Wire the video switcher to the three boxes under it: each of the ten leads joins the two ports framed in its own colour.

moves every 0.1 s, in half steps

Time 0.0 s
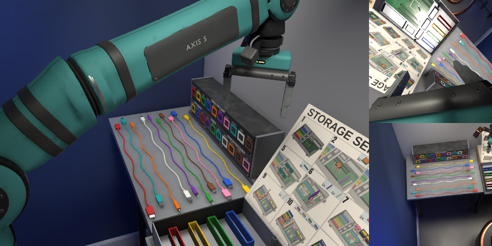C529 R538573401500600500404500528110

R497498499500500500460
R492504508504504498460
R486514522507512497460
R478524538511520495460
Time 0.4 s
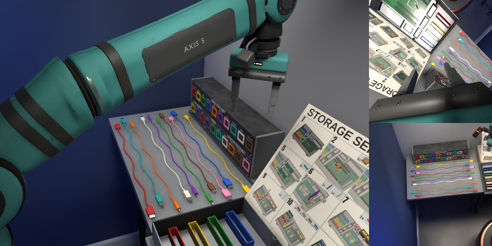C529 R537575403501600502405500531055

R473534552515526493460
R469542562518532492478
R464548571522536490500
R461552574523538488500
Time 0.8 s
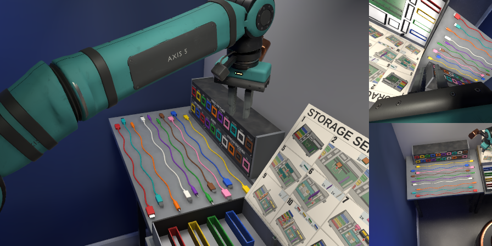C529 R532583414507599512413500549022

R460554577522540486500
R460554577521540484500
R460554577521540484500
R458552578520540482500
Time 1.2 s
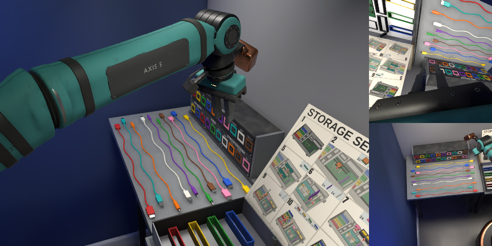C529 R525593428520596520427500568022

R458554578518540481500
R458554578517540479500
R458554578517540479500
R458554578514540478500
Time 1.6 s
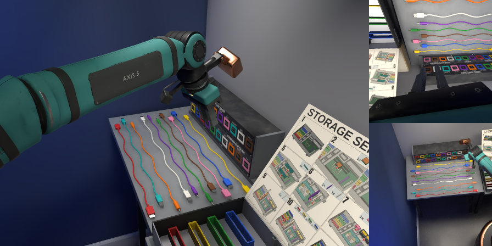C529 R519602441536591523446500584022

R458554578514540478500
R458554578512538477500
R458554578512538477500
R457554576509538476500
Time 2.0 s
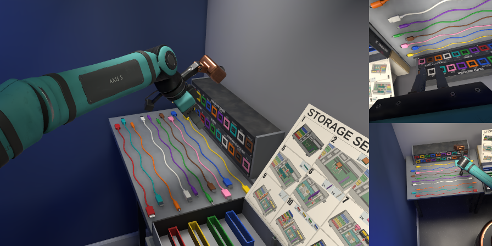C529 R512612455553583518467500594022

R457554576507540477500
R459550571505538478500
R464546566504534479500
R470538555503528481500
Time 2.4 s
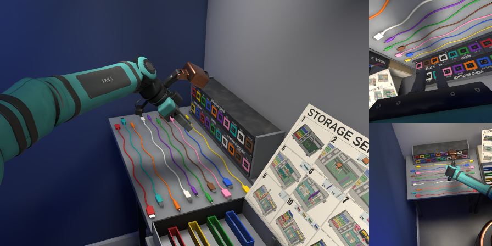C529 R505621467566575508488500599022

R474530544502524484500
R483520530502516490500
R489510516502510495500
hold
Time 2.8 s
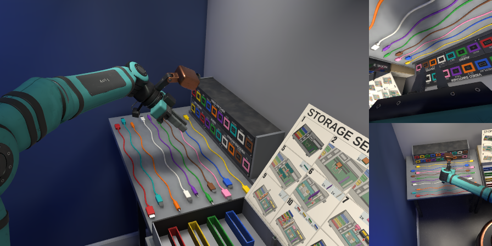C529 R502625473571571502498500600022

R499498498
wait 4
R498496496
hold
hold
hold
R500500511499492498500
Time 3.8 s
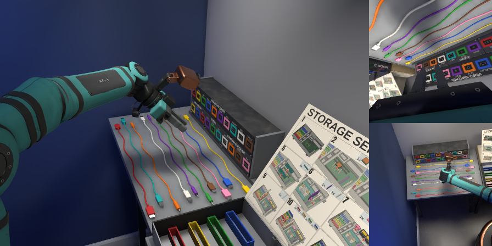C529 R502625472571571502498500600022

R501504526499484498500
R501508546499474498500
R500510559499466498500
R500512570501460497500
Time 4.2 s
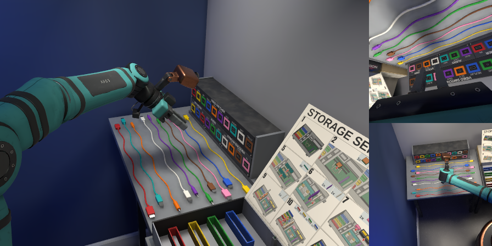C529 R502626479571570510485501599022

R501514576501458497500
R502516578503456497500
R501516581504454498500
R500514579504452498500
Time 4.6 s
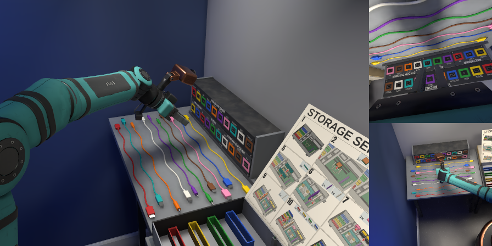C529 R503629492567569528461501592022

R498514580504454498500
R498516580503454497500
R499516581503454497500
R501516581504454498500
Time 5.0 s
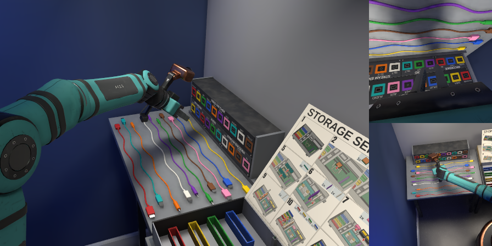C529 R503632506558568546437501578022

R501516581504454498500
R502516578504454498500
R502520578504452498500
R506524576504454498500
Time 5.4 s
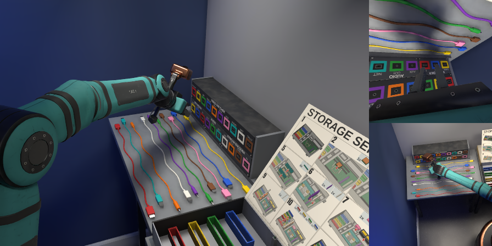C529 R503636520544567560419501558022

R510528572504456498500
R516536561504462498500
R520540550503468501500
R523542536503474501500
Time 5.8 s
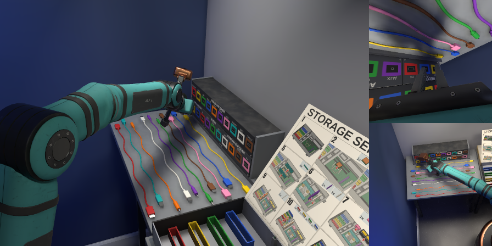C529 R506642532529566569407501538022

R520538526502480499500
R513522514502488499500
R506510504500494500500
hold
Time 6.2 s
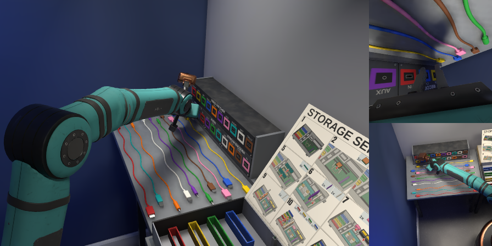C529 R508648535523565572404501530022

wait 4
R497496499
hold
hold
R502504499
R504514500
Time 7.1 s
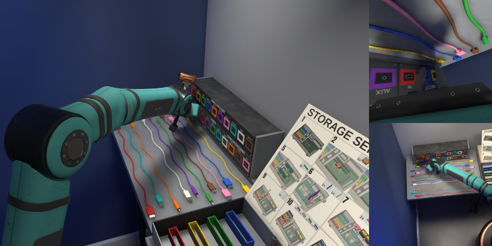C529 R508648535522566572404500529022

R508524499
R510528498
R508528499
R504526500
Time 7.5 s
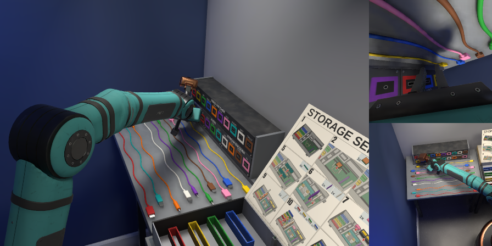C529 R510652535522566572404500529022

R500522500
R499516498
hold
R499502498
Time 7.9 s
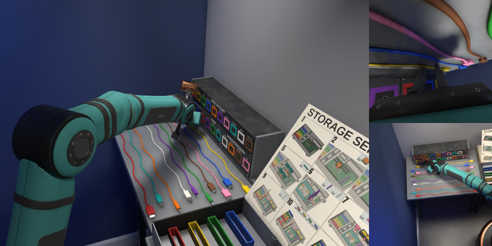C529 R510656535522566572404500529022

hold
hold
R499498498500500500477
hold
hold
